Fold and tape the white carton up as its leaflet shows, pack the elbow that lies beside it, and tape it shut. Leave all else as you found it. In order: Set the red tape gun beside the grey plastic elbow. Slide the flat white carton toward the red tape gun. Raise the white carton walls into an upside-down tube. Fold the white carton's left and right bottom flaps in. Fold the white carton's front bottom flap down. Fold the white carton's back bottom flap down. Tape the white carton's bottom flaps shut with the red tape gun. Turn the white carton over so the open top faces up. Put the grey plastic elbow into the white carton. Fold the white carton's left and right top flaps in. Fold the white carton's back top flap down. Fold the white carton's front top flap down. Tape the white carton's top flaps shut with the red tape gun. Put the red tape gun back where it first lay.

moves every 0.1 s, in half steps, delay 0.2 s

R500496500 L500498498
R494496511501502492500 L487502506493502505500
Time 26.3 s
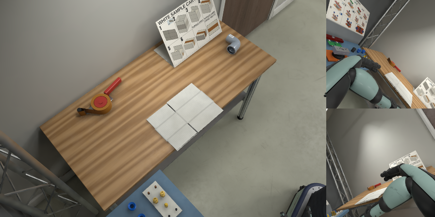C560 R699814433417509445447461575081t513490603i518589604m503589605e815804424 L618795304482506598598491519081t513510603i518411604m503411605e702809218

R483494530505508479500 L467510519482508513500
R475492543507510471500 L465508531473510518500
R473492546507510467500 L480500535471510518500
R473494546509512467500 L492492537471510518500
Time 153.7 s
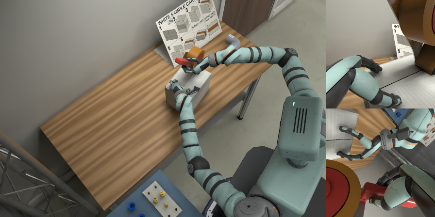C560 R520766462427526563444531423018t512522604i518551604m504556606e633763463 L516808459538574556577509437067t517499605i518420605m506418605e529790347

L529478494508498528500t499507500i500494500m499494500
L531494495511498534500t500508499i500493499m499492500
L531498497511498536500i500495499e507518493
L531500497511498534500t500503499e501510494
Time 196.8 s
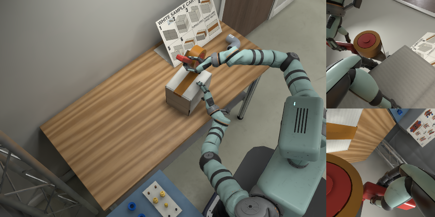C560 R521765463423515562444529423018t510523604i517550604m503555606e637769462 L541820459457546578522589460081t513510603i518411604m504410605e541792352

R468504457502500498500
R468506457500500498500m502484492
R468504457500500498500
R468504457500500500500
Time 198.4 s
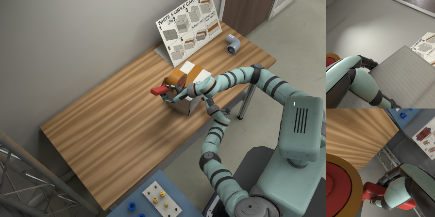C560 R496769428424515564447544427018t510523604i517550604m502556606e599775451 L541820459457546578522589460081t513510603i518411604m504411605e541792352

Lm499513501
hold
hold
hold
hold
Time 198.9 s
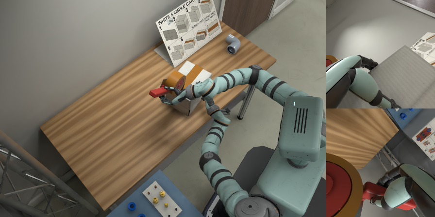C560 R495769426424514564448545428018t510523604i517551604m502556606e597775450 L541820459457546578522589460081t513510603i518411604m503410605e541792352

hold
hold
hold
Lm500512501
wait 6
R495508495507500493500
R490518486519500485500t517534483i500488495
R487520482523500483500t516533484i500489496 Lm501512501
R487520482523500483500t515531485m501485493
R486520484523500483500t515531486
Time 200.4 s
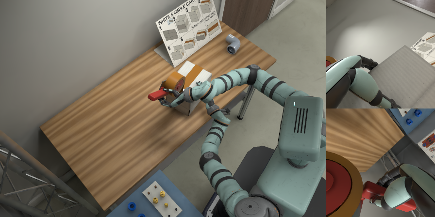C560 R493772425425513565452556433018t511523604i517551604m502556606e594773449 L541820459457546578522589460081t513510603i518411604m503410605e541792352

R488518484523500483500t514530487
R489518482523500483500t513529487m502486494 Lm500512501
R489520482523500483500
R490520484523500483500
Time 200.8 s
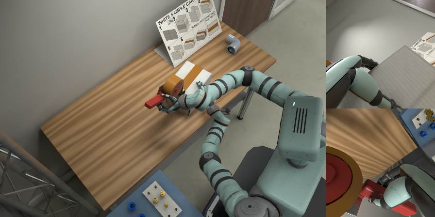C560 R491777421427511567461575446018t514523604i518552605m502555605e587770445 L541820459457546578522589460081t513510603i518411604m504410605e541792352

R492520489523500483500t510528488m500486494
R494522489521500483500
R494522489521500483500 Lm499512501
R492522489523500483500m501488494
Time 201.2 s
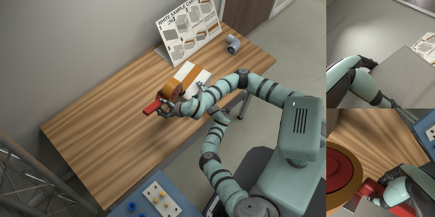C560 R488782418428508569472588462017t517523604i518552605m503554605e581767440 L541820459457546578522589460081t513510603i518411604m504410605e541792352

R492522489523500483500 Lm499512502
R494522489523500483500t506527489
R494522489523500483500
R493522491525500484500
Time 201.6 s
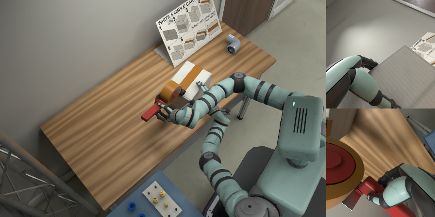C560 R487787416429504570485597479016t520524604i518553605m503553605e575766434 L541820459457546578522589460081t513510603i518411604m503410605e541792352

R495524491525500482500t503526489
R495524491525500482500
R495522491525500482500t500525490m501489495
R497516493525500482500
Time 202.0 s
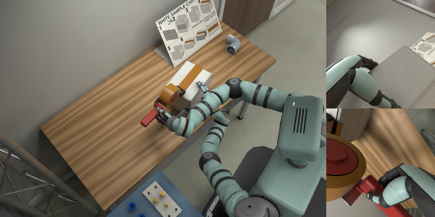C560 R485792414429500571499600499015t521525604i517554605m503552604e571766427 L541820459457546578522589460081t513510603i518411604m503410605e541792352

R499512496523500483500t498524490i499485495
R500506498514500490500 Lm500513501
R500500500505500497500t495523490i500484494
hold
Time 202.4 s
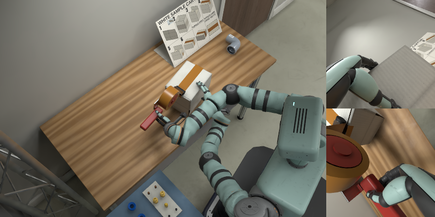C560 R484796412429497571512598517014t523527604i516554605m503551604e567767420 L541820459457546578522589460081t513510603i518411604m503410605e541792352

Rt494523491
hold
Rt492523491
hold
Rt491523490
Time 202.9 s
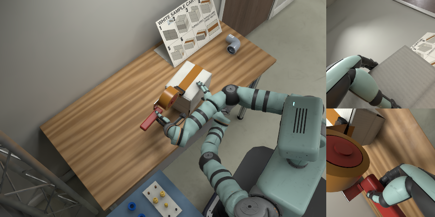C560 R484796412429496571513598518014t522527604i516555605m503551604e567767419 L541820459457546578522589460081t513510603i518411604m503410605e541792352

Lm500512501
hold
Rt490523490m501491496
hold
Rt489523490
hold
Rt488523489
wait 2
Rt487523489i501483494
hold
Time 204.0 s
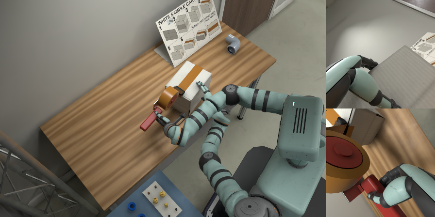C560 R484796412429497571513598517015t519527604i516555605m504552605e567767419 L541820459457546578522589460081t513510603i518411604m504410605e541792352

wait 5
Li499515503
hold
hold
hold
hold
Lm499512502
hold
hold
hold
hold
Lm500513501
hold
hold
hold
hold
R497496493
R492496487
R488494486
R488494486
